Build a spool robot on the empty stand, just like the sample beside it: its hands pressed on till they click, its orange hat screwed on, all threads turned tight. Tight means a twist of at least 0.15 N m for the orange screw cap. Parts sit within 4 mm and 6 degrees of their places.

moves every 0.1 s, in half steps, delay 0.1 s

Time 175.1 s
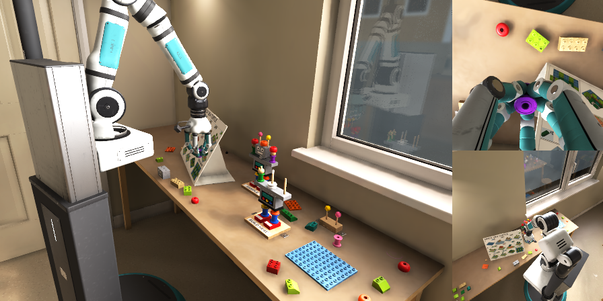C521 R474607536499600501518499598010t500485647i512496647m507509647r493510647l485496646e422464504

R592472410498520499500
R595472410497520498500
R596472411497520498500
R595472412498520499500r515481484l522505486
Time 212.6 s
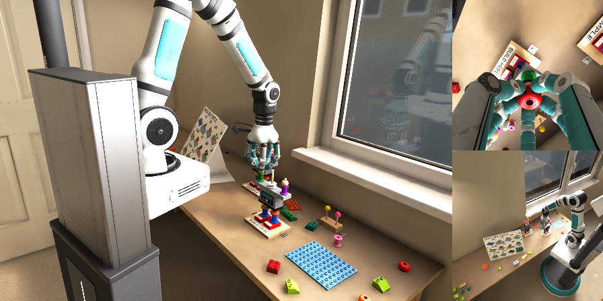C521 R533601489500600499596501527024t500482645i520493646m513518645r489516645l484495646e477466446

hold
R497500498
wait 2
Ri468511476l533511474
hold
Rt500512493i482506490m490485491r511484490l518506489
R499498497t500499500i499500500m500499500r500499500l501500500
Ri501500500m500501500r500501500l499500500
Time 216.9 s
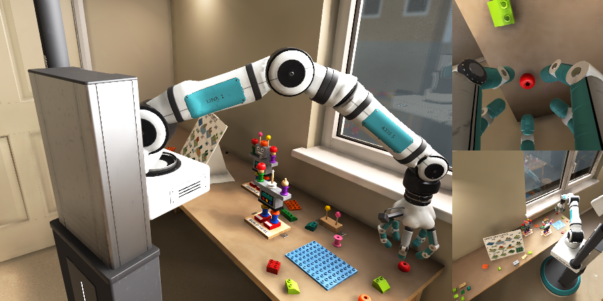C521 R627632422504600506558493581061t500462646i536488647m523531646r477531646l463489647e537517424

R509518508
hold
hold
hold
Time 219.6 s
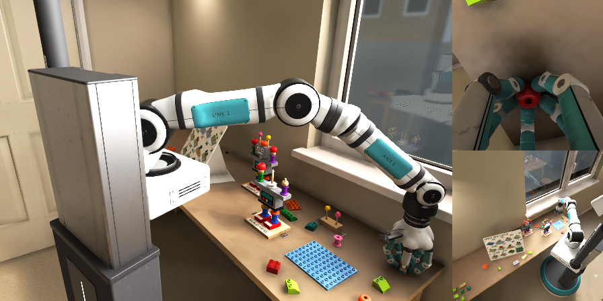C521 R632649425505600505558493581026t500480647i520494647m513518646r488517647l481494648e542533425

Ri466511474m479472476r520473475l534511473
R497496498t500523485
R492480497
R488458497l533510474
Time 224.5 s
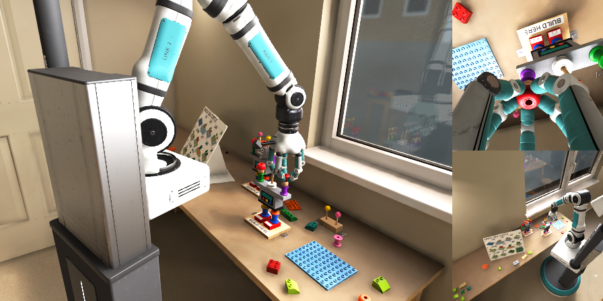C521 R550600465503600503562496579023t500482645i519494646m512516646r488516646l482494646e480465439

R500510500
R498512499
R498516499
R498520499
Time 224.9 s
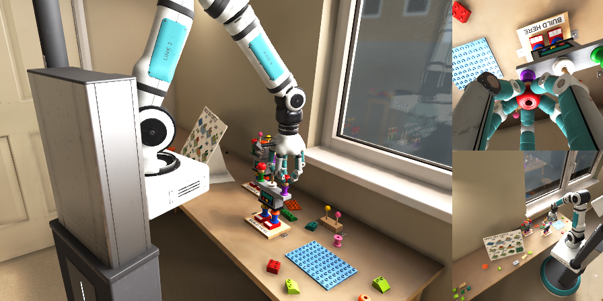C521 R550601465504600503562495579023t500482645i519494646m512516646r488516646l482494646e481465439

R496522499i467511475m480473476r520473476l534511474
R496526499
R496530499
R496534499
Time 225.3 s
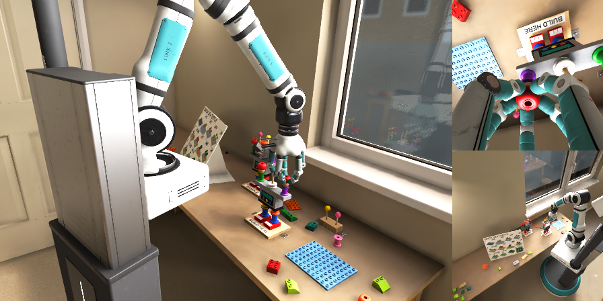C521 R550601465505600503562495579023t500482645i518494645m512516645r488516645l482494646e481466439

hold
R493528503
R493516503
R494508501
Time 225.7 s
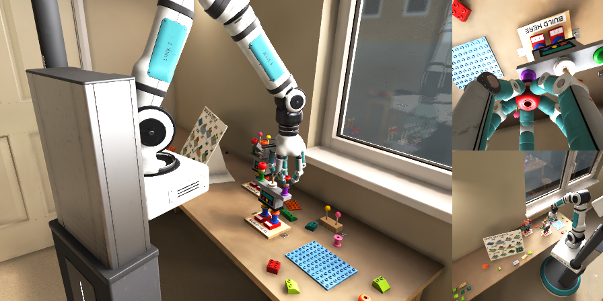C521 R550601465505600503562495579023t500482645i518494645m512516645r487516645l482494646e481466439

R496502502
R497498501
hold
hold
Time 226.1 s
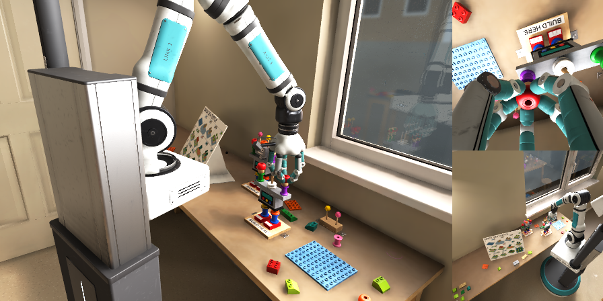C521 R550601466504600503562496579023t500482645i518494646m512516645r488516646l482494646e480466439

hold
hold
hold
Rt500516490i475508484m485480485r515480485l525508483
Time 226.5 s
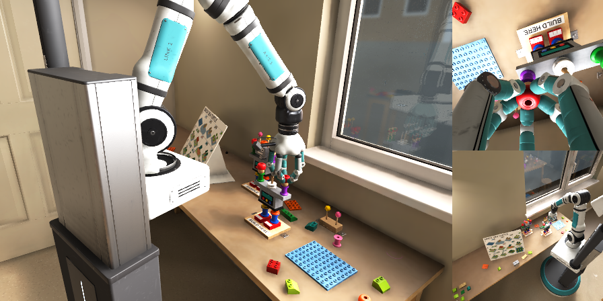C521 R550601466504600503562496579023t500482645i518494646m512516645r488516646l482494646e480465439

R498498499t500505497i492503496m495494496r505494496l508503496
Rt500499500i500501500m500500501r500500501l500500501
Ri500500499m500501500r500501500l499500500
Ri500500499
Rt500500499i500500499m500500499r500500499l500500499
Rt500497499i502499499m502502499r498502499l498499499
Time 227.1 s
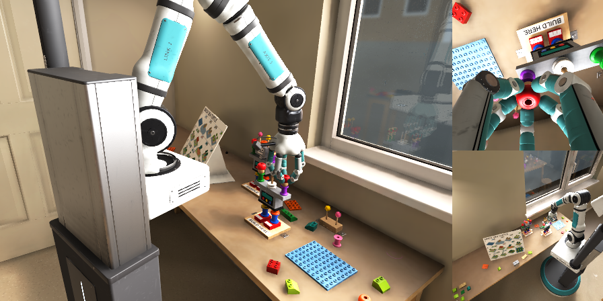C521 R550600466503600503562496579028t500479646i521493646m513518646r486518646l480493647e480465439

Rt500494500i506498500m504505500r497504500l493498499
Rt500493501m504506500r497505500l492498499
Rt500497501i503499501m502503501r499502500l496499500
R499486497t500496501i504499501m502503501r498504501l496499501
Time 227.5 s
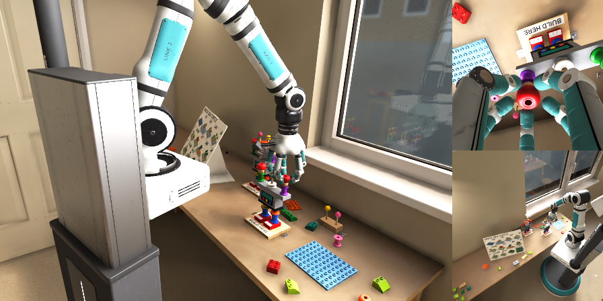C521 R550600466503600503562496579039t500473646i525492646m517523645r484522646l474492646e480465439

R498464499t500493501i506498501m503505501r497505501l495498501
R486442510500502500500t500490500i509497500m505508500r495508500l492497500
R467430528t500489500i511496500m507509500r494509500l490496500
R442444550500504500500t500489500i512496500m507510500r493510500l489496500
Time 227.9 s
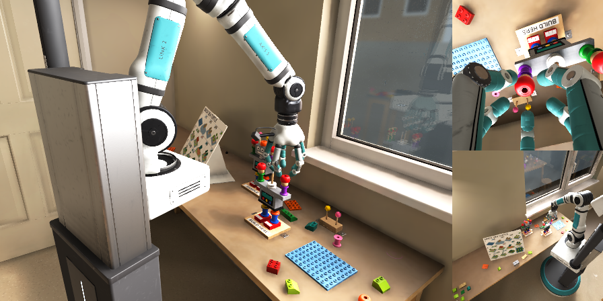C521 R548591467504600503562496578053t500465646i532490647m520528646r480527646l468490646e475464437

R420474572500506500500t500489500i512496500m507510500r493510500l488496500
R409502581499506502500t500489500i511496500m507510500r493510500l488496500
R405522583501506503500t500489500i511497500m507510500r493510500l488496500
R408534583501506503500t500491500i509497500r494508500l491497500
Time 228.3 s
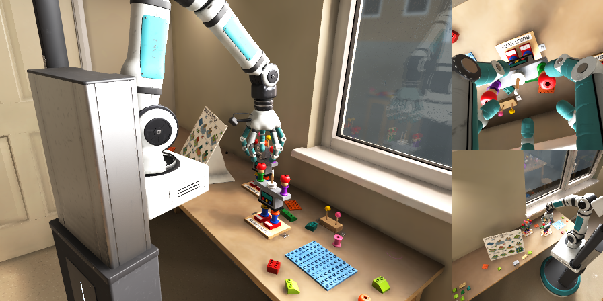C521 R530587483504600501565496575081t500451646i546485647m529540646r472539647l454485647e463462435

R409540581501508503500m503504500
R409542581502508504500
R408542580503508502500
R409542581502508501500
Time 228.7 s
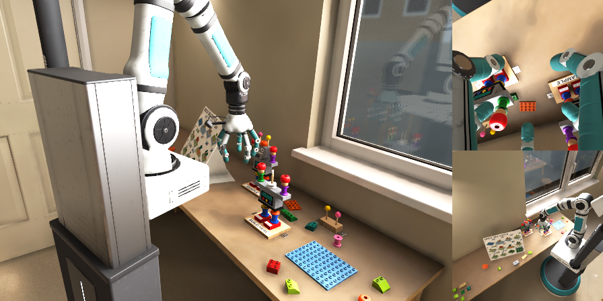C521 R513595499503600501569497572095t500444646i553483647m532545646r468545647l448483647e464462441

R409542581501508503500
R409542581502508504500
R409542581502508504500
R409542581501510503500
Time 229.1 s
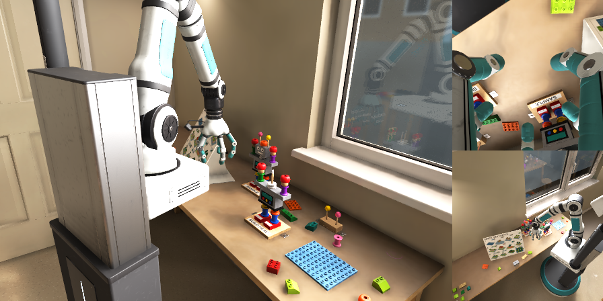C521 R490605519503600501574498567096t500444646i553483647m533545646r467545647l447483647e465465454

R409542581501510503500
R409542581502508504500
R409542581503508502500
R410542580502508501500
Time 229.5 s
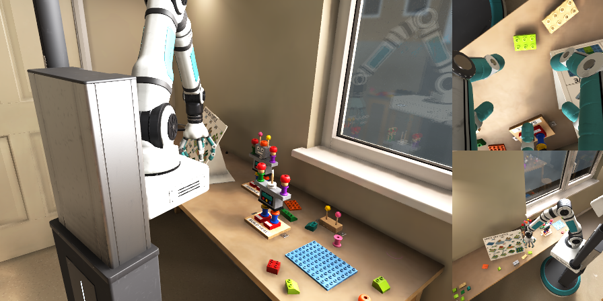C521 R470614538502600500578499562096t500444646i553483647m533545646r467545647l447483647e461472471

R409542581501506503500
R409544581501506503500
R409544581501508503500
R412540578502506501500
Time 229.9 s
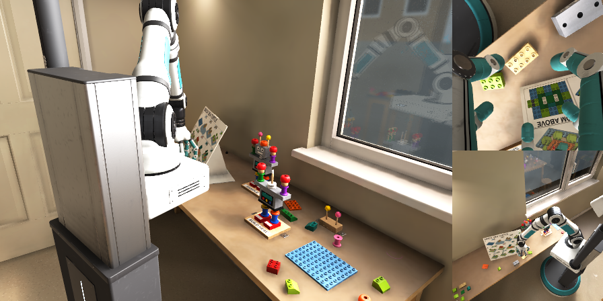C521 R450623556501600499582499558096t500444646i553483647m533545646r467545647l447483647e454482487

R415538576502504501500
R429534563502504501500
R448524545
R471512526
